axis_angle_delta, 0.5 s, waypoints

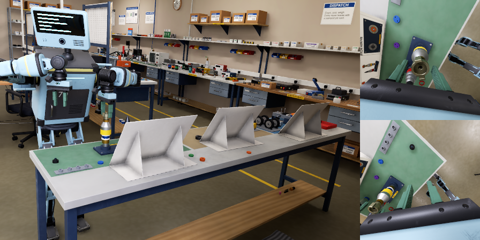R 502 -157 1090, 1 0 -100, -59 -80 -1, 36. L 561 67 1034, 0 0 -100, -99 -14 0, 61. Base. Camera 2032 -563 1438, -77 59 -25, 59 80 9

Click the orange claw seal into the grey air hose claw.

right gripper: 3.6
left position: 0.4 1.6 4.7; rotation: -0.58 -0.10 0.81 5.2; gripper: 5.8
base: 0.0 0.0 0.0
